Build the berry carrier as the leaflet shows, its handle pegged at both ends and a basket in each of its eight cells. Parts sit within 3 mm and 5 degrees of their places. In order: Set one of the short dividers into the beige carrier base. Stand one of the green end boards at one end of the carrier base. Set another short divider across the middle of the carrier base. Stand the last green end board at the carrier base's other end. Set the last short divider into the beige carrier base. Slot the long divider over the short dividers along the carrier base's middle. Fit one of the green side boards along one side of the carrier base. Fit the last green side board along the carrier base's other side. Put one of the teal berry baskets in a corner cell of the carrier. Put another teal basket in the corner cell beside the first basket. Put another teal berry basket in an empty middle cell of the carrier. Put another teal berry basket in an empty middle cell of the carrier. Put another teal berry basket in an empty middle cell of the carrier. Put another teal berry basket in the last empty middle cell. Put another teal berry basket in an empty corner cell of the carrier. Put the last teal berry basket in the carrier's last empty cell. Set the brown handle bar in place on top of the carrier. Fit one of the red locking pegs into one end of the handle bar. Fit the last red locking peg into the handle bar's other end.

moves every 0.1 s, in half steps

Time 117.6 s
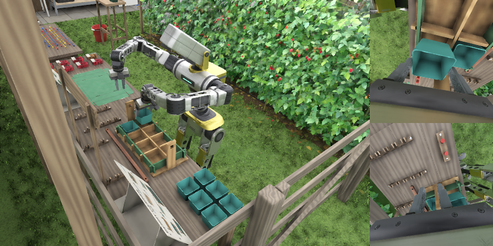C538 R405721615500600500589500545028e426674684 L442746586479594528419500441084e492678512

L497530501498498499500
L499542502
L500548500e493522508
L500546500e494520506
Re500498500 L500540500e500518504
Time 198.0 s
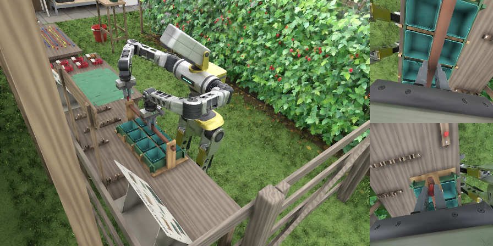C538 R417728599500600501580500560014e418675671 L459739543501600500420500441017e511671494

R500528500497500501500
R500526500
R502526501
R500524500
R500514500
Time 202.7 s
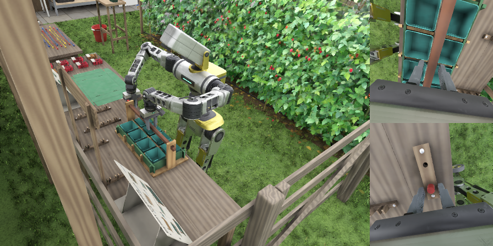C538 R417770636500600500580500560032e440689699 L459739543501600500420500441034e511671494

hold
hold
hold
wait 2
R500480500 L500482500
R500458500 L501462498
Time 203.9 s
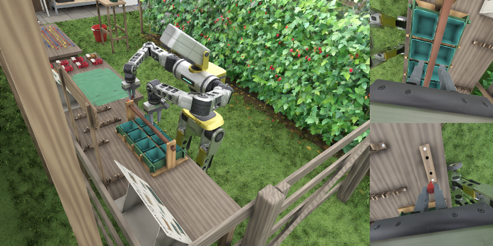C538 R418747633501600500582500557014e442689701 L467724536500600500420500441034e522664490

R521410447500506500500 L573490431e596506460
R528422435500506500500 L574498430e600514465
R532432424500508500500 L573502431500500500500e603518473
R537442415500508500500 L573504431e605520481
R539454412500508500500e440440411 L573506431
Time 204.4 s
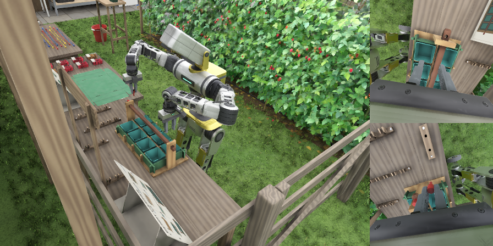C538 R426726614500600500585500552014e426680686 L487723516500600500420500441034e551668481

R541464408498506499500 L573508431
R544472406498506499500 L574508430
R547482409498506499500 L576508431
R546488416498506499500 L573508431
R537494436 L569506436
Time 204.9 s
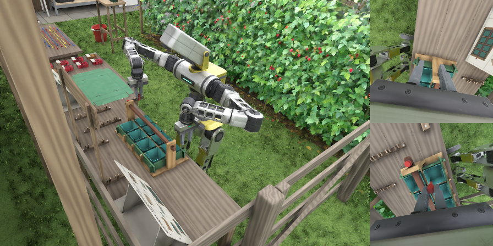C538 R438719589500600500588500547014e415666658 L508725497500600500419500441034e579677483

R525498459 L564504440
R513500482 L548502456
R502500497500500500500 L532500472
L515500486
L503500495500500500500
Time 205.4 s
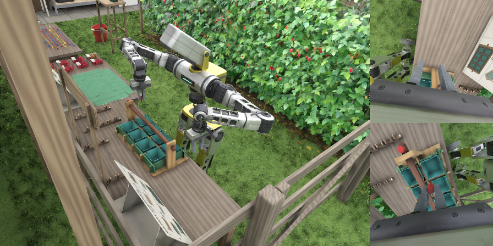C538 R441718584500600500589500546014e414665651 L520726486500600500419500441034e591682488

R500500500
L500500500
B500500501
B500500510
B500500525
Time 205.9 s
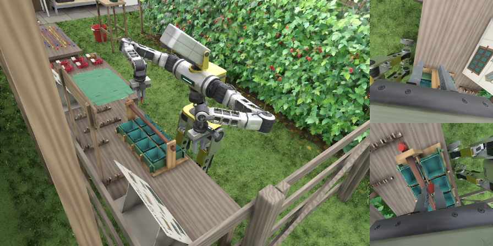C538 R441718582500600500588500548014e414665650 L522725486500600500421500439034e592682489

R501500498 B500500542
L503500499 B500500555
B500500562
L502500501 B500500563
R500500500 B500500558
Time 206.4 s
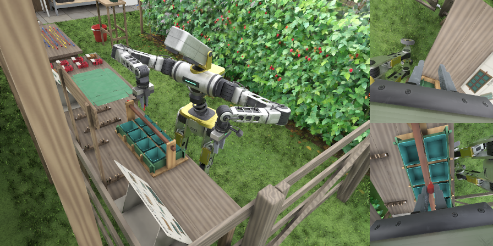C538 R448718563500600500575500566014e407665625 L548726487500600500436500423034e615682504

B500500548
B500500534
L497500500 B500500517
R499500501
L497500500
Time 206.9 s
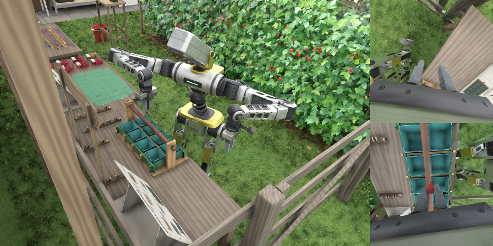C538 R452718556500600500569500572014e405665611 L558726489500600500443500418034e625682514

hold
hold
R509500486
R522500470500502500500
R537498451500504500500
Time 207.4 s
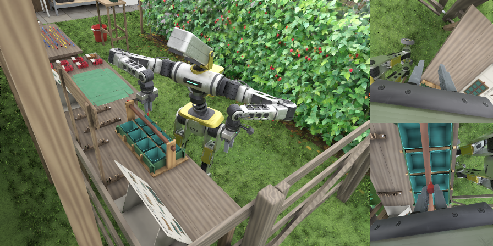C538 R455718552500600500570500571014e406664607 L558726489500600500443500418034e625682514

R549496435500504500500
R554494425500506500500
R555492421499508499500
R557490420497508500500e554482422
R557490420497508500500
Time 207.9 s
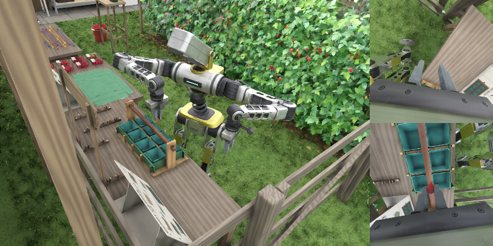C538 R470716531500600500574500567014e418660584 L558726489500600500443500418034e625682514

R556490418499508499500
R554492419499508499500
R553496418499508501500
R554502420499508501500
R550514426499506499500
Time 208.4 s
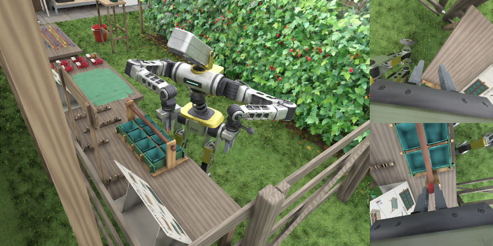C538 R486715508500600500579500561014e437660565 L558726489500600500443500418034e625682514

R541524434499506499500
R524530457
R510530481
R500520494
hold
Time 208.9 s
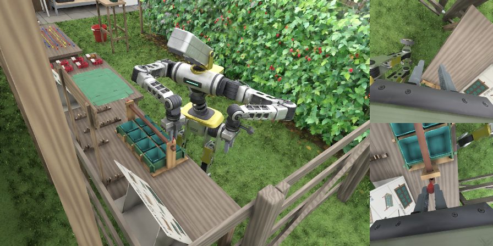C538 R490722500501600500581500559014e446665558 L558726489500600500443500418034e625682514

R500500500
hold
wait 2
R501514501
R503530500
R503534500501500501500
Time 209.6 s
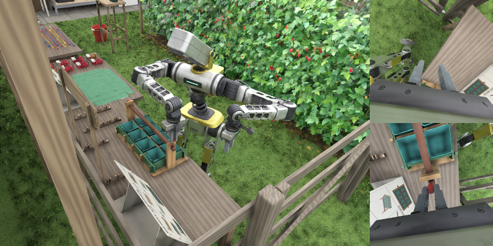C538 R491726500501600500581500559014e446667558 L558726489500600500443500418034e625682514

R503532500
R500530500
R499528501
R500526500
R500524500
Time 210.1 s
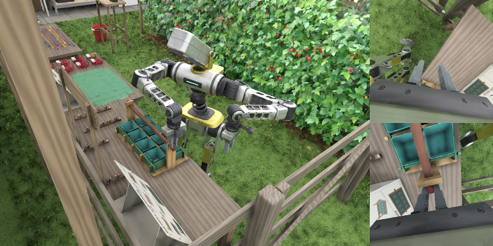C538 R491734500500600500581500559014e446671557 L558726489500600500443500418034e625682514

R500516500
hold
hold
R500502500500500500518
hold
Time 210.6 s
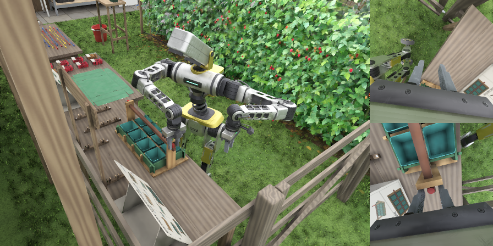C538 R491735500500600500581500559032e446671556 L558726489500600500443500418034e625682514

hold
hold
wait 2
R500480500
R498458504
R496446522
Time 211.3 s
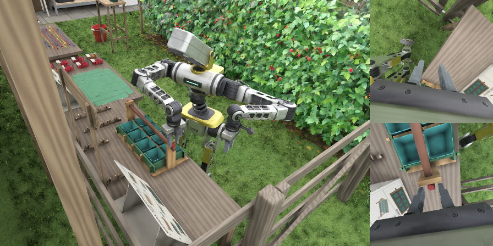C538 R491729501500600500581500559032e446669557 L558726489500600500443500418034e625682514

R492442545500500500540e470452529
R486450574500500500540e452452543
R480460595500500500539
R477468604
R474474606
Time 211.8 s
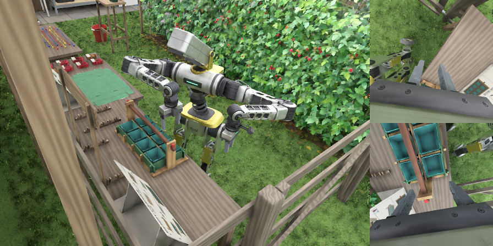C538 R486717525500600499580500559080e432658570 L558726489500600500443500418034e625682514

R473482605
R470486596
R473492572
R480496547
R487500522
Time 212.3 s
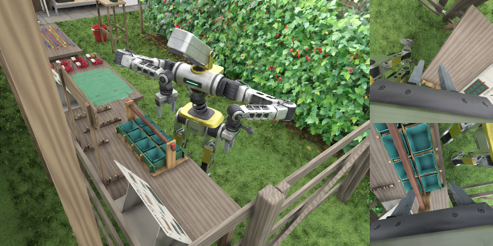C538 R479714545500600499581500559080e420655585 L558726489500600500443500418034e625682514

hold
hold
hold
hold
R501500501
hold
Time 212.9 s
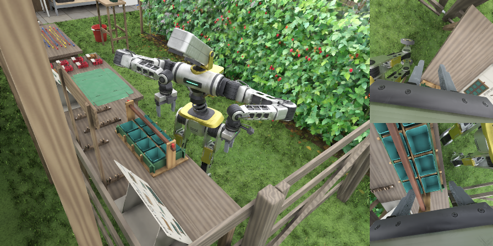C538 R479715545500600500581500559080e419656585 L558726489500600500443500418034e625682514

hold
hold
R491486502500502500460
R480474507500508500460
R460476515500518500460
R438488521500528500460
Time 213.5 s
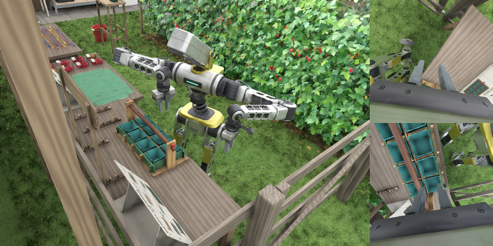C538 R474711547500600500584500554025e417655590 L558726489500600500443500418034e625682514

R431502524500534500500
R432512523500536500500e470510562
R436516522501536501500
R441518521501536501500
R442522519500536500500
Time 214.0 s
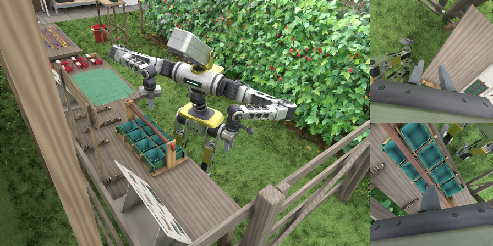C538 R456713553500600500597500522000e408659607 L558726489500600500443500418034e625682514

R445524517500536500500
R448526517500536500500
R449526518501536501500
R451528517501536501500
R451530517500536500500
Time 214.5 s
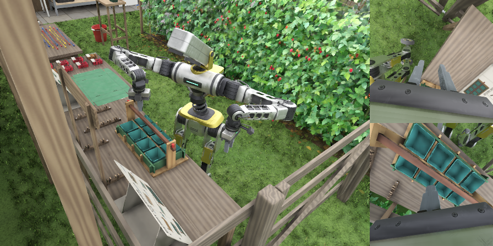C538 R442721558500600500599500487000e404666619 L558726489500600500443500418034e625682514

R452530516499536501500
R452532516499536501500
R454536514500536500500e497518535
R454538514500536500500e500514530
R455540516500536500500
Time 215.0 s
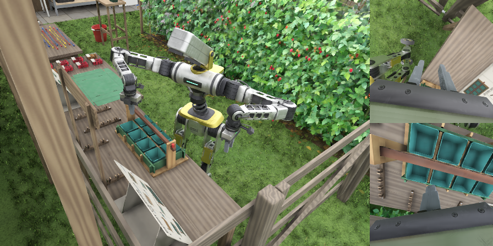C538 R429730562500600499589500454000e403672630 L558726489500600500443500418034e625682514

R455546516501536501500
R458552513501536501500
R461556513500536500500
R465562512500534500500
R473566508499532501500
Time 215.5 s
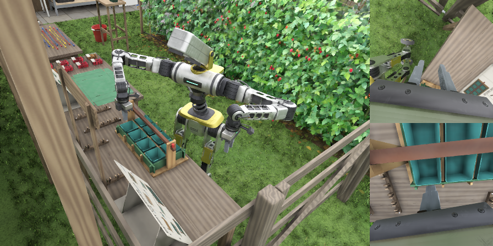C538 R418745566500600500568500426000e403678636 L558726489500600500443500418034e625682514

R486556505499522501500
R494540503500510500500
R499520501
R500506500
hold
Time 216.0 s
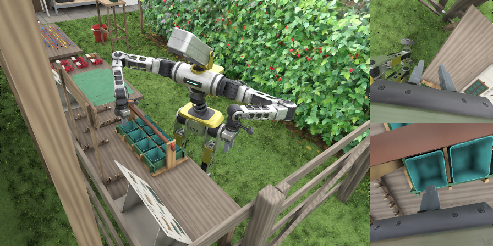C538 R415755567500600500560500420000e402681636 L558726489500600500443500418034e625682514

hold
R486504491
R474508483
R473518481
R477526483
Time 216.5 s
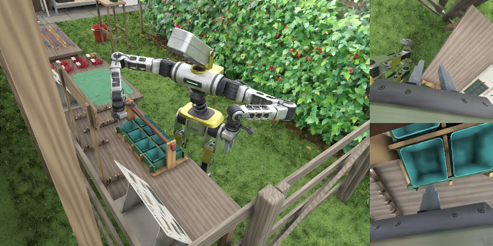C538 R410758564500600500560500420000e402681633 L558726489500600500443500418034e625682514

R486528491
R497526497e499502490
R503516503e500500497
R507504505e500498506
R508498506
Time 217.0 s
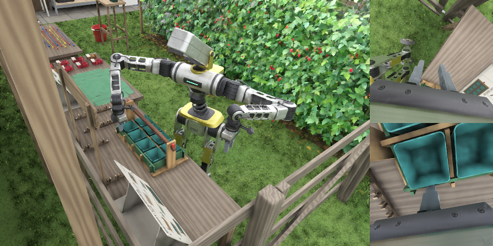C538 R410762564500600500560500420000e402682631 L558725489500600500443500418034e625682514

R507498505
R501492501
R499480499
R507474505
R518474511
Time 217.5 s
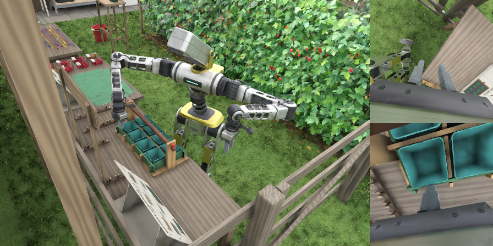C538 R412758565500600500560500420000e402681633 L558726489500600500443500418034e625682514

R520476514
R520482514
hold
R504498502
R500500500
hold
R500498500
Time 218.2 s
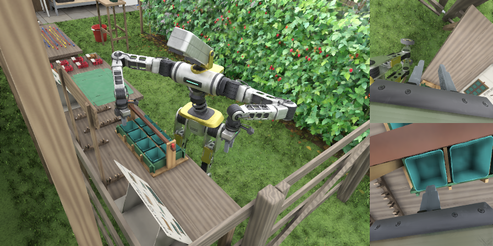C538 R415754567500600500560500420000e402681636 L558726489500600500443500418034e625682514

R499482501
R496460504500500500540
R489434512500500500540
R482414519500500500540
R477406526500500500540
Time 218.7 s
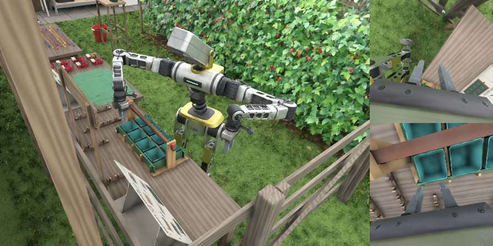C538 R413741570500600499560500420040e404679641 L558726489500600500443500418034e625682514

R473404530500500500540
R470406532
R465408536
R462418542
R462430545
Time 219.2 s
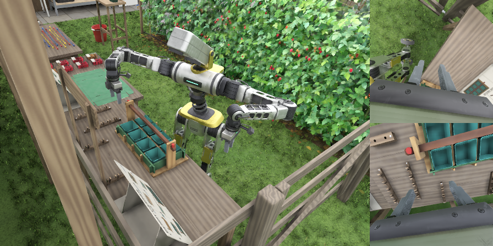C538 R404715579500600499560499420080e406678650 L558726489500600500443500418034e625682514

R467454541
R474478531
R486492518
hold
hold
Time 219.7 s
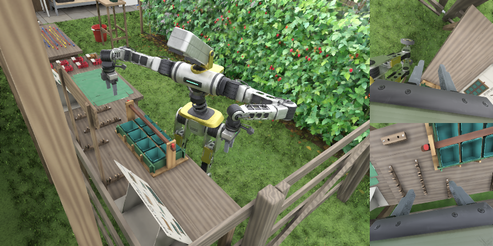C538 R399708587500600499560499420080e408679654 L558726489500600500443500418034e625682514

hold
hold
hold
hold
hold
